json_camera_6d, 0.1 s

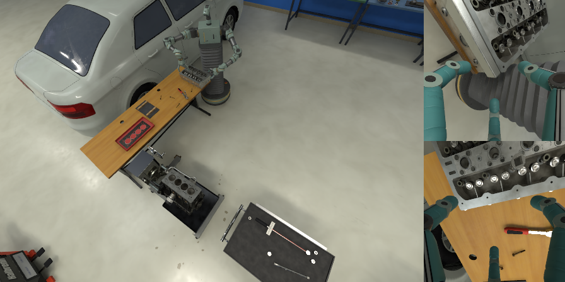R -372 -964 2332, 11 36 93, 12 92 -37, 118, tips 0 -67 146, 58 33 147, -58 33 147. L -7 -902 2381, -55 0 84, -62 -67 -41, 80, tips 0 48 147, 42 -24 146, -42 -24 146. Base. Camera 2515, -9 -49 -87
{"right": {"position": [-0.372, -0.964, 2.332], "rotation": [0.986, -0.153, -0.060, 0.121, 0.922, -0.368], "gripper": 0.118, "thumb": [0.000, -0.067, 0.146], "index": [0.058, 0.033, 0.147], "middle": [-0.058, 0.033, 0.147]}, "left": {"position": [-0.007, -0.902, 2.381], "rotation": [-0.557, 0.745, -0.367, -0.624, -0.667, -0.406], "gripper": 0.080, "thumb": [0.000, 0.048, 0.147], "index": [0.042, -0.024, 0.146], "middle": [-0.042, -0.024, 0.146]}, "base": [0.000, 0.000, 0.000]}

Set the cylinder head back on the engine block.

{"right": {"position": [-0.395, -0.967, 2.346], "rotation": [0.988, 0.016, -0.154, -0.063, 0.950, -0.305], "gripper": 0.119, "thumb": [0.000, -0.067, 0.146], "index": [0.059, 0.034, 0.147], "middle": [-0.058, 0.033, 0.147]}, "left": {"position": [-0.009, -0.892, 2.405], "rotation": [-0.556, 0.745, -0.369, -0.625, -0.667, -0.405], "gripper": 0.080, "thumb": [0.000, 0.048, 0.147], "index": [0.042, -0.023, 0.146], "middle": [-0.042, -0.024, 0.146]}, "base": [0.000, 0.000, 0.000]}
